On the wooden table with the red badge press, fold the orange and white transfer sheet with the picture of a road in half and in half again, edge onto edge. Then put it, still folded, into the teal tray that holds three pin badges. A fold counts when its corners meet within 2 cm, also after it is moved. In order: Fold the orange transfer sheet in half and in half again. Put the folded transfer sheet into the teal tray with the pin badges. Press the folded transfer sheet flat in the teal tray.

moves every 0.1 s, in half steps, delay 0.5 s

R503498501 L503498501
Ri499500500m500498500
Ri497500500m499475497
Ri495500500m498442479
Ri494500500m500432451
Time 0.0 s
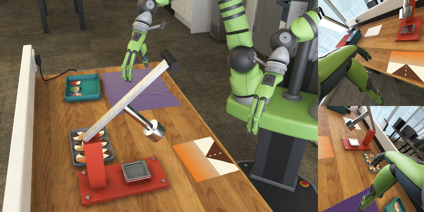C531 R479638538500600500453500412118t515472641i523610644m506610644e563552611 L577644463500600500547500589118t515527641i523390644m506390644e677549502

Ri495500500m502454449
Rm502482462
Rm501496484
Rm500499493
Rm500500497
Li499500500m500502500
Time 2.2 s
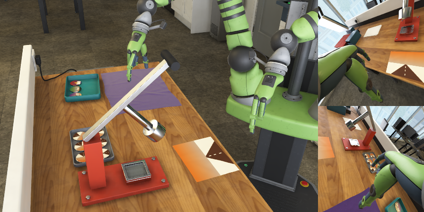C531 R479639538502600499453500412075t515478643i515604644m506534581e563552611 L577644462498600502548499588075t515522643i515396644m506467581e678549502

R524522470492500486500t500508499i500488500 L512522477525518527500t500503499i500501500e543534423
R524522473493500488500t500508499i500488500 L510520481522518527500t500499497e542540416
R522522474493500488500t500506501i500488500 L509520483521518525500e548550406
R522522474494500490500t500510501i500489500 L509520483521518525500e553562399
R524522473493500488500t500512502i500495500 L508522486523518524500t500497500
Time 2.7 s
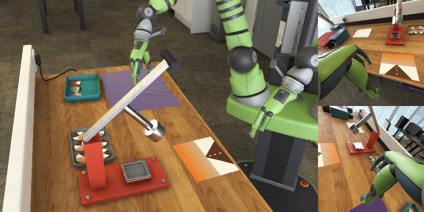C531 R485644530512599494454500411054t515490646i515584644m506534581e559552606 L579650459481595523562494578055t515510646i515413644m506467581e688552492

R524524473493500488500t500512501i500496500 L508522486524518526500t500496501
R524524470492500486500t499512501 L507522489527520528500t500493502i500509499m500500499
R525528467492500486500t499511500 L507524492529522532500t500499500i499500500m500499500
R528530464491500484500t499501500i500498499 L505524493527518531500t500499500i500498500
R529532463490500483500t499502501i500496499m500499497 L505524497522506527500
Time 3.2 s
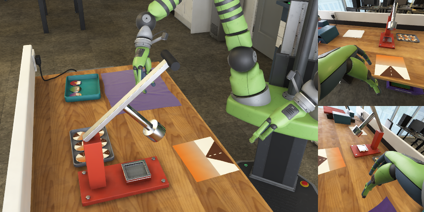C531 R489649524520597490454500411033t515501645i515565644m506534581e556552602 L580654456469587540572494569053t515508643i515414644m506467581e696559476

R529532463490500483500t499504500i499500500m500498500 L506522506514490517500
R529534463490500483500t499504500i500501501 L504522516507472505500m500501500
R529534463490498483500t499503499 L501522522501460497500
R529534463490498483500t498504500i500501500 L500524528498452492500
R528534461490498483500t499505500 L501524530495450491500
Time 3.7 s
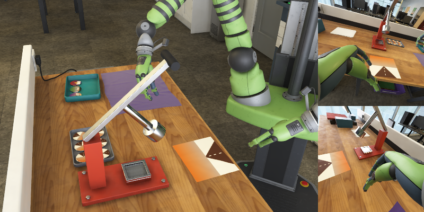C531 R494654518529595485454500411018t516515647i515561644m506535581e554553596 L580658455462573557581497558048t515504644i515416644m506466581e708579454

R528534461490500483500t499503500i500497499m500499500 L500522532494448490500
R530534460490500483500t499501500i499500500m500499501 L499520535494448490500
R530534460490500483500t499501500i500499500 L497518539494446490500
R530534460490500483500t499504500i501497499m501499498 L496518541494446490500
R528534461490500483500t498500500i501500500m500499501 L497518543494446490500
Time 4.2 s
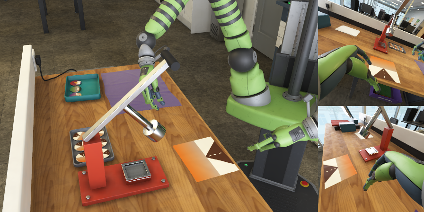C531 R500660510540590480455500411016t516517647i515561644m506534580e549554587 L579662458450567554572497569048t515504644i515414644m506467581e710580453

R531534462490500483500t499504500i500498499m500499499 L495520544493448488500
R531534462490500483500t498502500i499502501m500499501 L495520544493448488500
R531534462490500483500t499502500 L494520547493448488500
R530534460490500483500t499501499m500499502 L494520547493448488500
R530534460490500483500i500501500 L493522548496448489500
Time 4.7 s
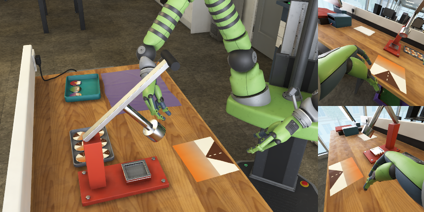C531 R506667502550583475455500411013t516519647i515559644m506534580e544557578 L578667463439572534545496589048t515504644i515414644m506467581e695564469

R530534460490500483500 L493522548496448489500
R530534460490500483500 L492522546496448489500
R531534462491500484500 L490520547494448490500
R529530465492500486500 L492518543494452490500
R521522477494500490500
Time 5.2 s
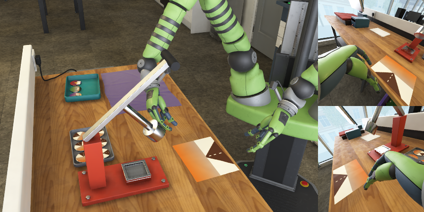C531 R512673495559575470455500411013t516520647i515560644m506535580e539561569 L576671470437577510512497599048t515504644i515414644m506467581e679559480

hold
L502502508
hold
hold
Rt499498499
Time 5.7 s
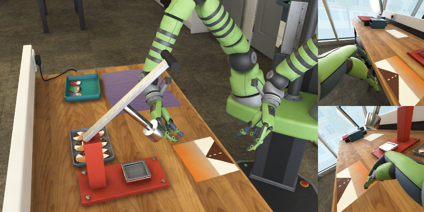C531 R517679487567567466455499411011t516522647i515561644m506534581e533567561 L574675477442581488479500598048t515504644i515414644m506467581e660561486

hold
Rm500500501
R504496500t499498498 L504496500
R504494500
hold
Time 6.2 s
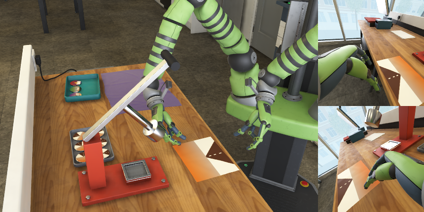C531 R519681485569564465455499410011t516522647i515561644m506534581e532569559 L574676479445582482472502596048t515504644i515414644m506467581e656562488

hold
Rm500499501
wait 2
R501512502498496501500 L491526496
R501524502495494503500e486520476 L481556490
R501530502t499495498 L481584490
R501528502497496502500 L487598493
R503520501 L496602498e422568475
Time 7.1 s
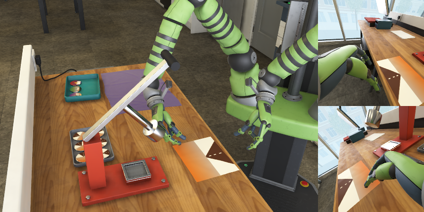C531 R519680485569564465455499411007t517526646i515561644m506534582e532568559 L574676479445582482472502596048t515504644i515414644m506467581e656562488

R504514502 L500598500e425568478
R503510501 L500572500e445554483
L501544502500500500500e467534491
R503500501 Le486516496
Rt497493499
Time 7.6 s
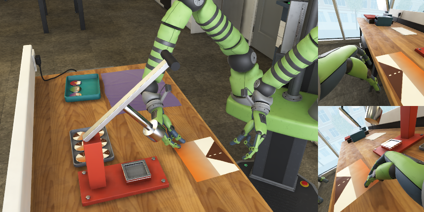C531 R519685485569564466458497409006t517526646i515561644m506534582e530571556 L571688477445582482472502596048t515504644i515414644m506467581e648568486

Rt497492499m500500499
Rt496491499
Rt496492499
R504500502t495493500m501499499
R517500506t495494500
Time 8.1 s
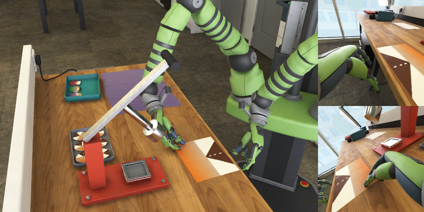C531 R519686486569564466458497409006t518527646i515561644m506534582e529572555 L571699477445582482472502596048t515504644i515414644m506467581e638577483

R531500510500502500500t495495500
R545502514500504500500
R553502516500506500500t494497499
R555502517501506502500
R556502519501508502500t494498499
R556502519
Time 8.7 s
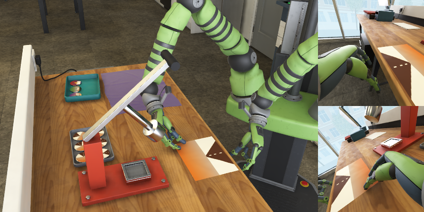C531 R519686486569564466458497409012t517520647i515561644m506533582e529572555 L571699477446582482472502596048t515504644i515414644m506467581e638577483

R555502520500506500500t493499499
R543502515t493499499
R530502508500504500500t493499499
R516502505
hold
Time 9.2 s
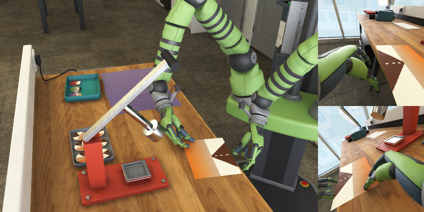C531 R528686488568564463455497411013t516519647i515561644m506533582e531569558 L571699477446582482472502596048t515504644i515414644m506467581e638577483

hold
hold
R504494507500514500500
R504486511502528499500
R504484516503542498500
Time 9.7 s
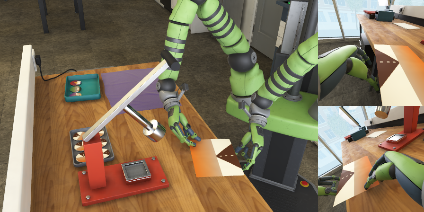C531 R533686490567564462452497412011t515521647i515561644m506533581e533567561 L571699477446582482472502596048t515504644i515414644m506467581e638577483

R504486516503546498500
R503500514503536498500t500499500
R501514511t501500500
R501516506
hold
R502504499500492500500t499499499m500501500
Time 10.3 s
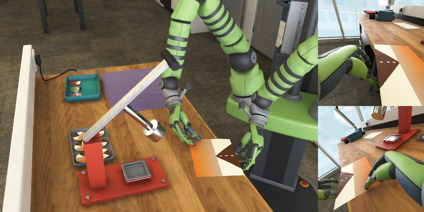C531 R533685491563564455443498418011t514521646i515561644m506533581e535565564 L571699477446582482472502596048t515504644i515414644m506467581e638577483

R501500497501482502500
R500500496501474502500t498499500 L503498501
R500500496500470500500m500500499
R498500497500470500500t497497500
R498500497502470499500
